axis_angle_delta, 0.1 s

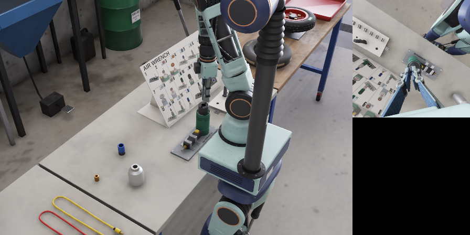R 282 -193 1009, 0 0 -100, -72 69 0, 6. Base. Camera -408 1020 2029, 44 -64 -63, -83 -56 -1

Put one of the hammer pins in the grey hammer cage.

position: -0.1 -0.1 -0.8; rotation: -0.85 0.36 -0.39 0.1; gripper: 0.0
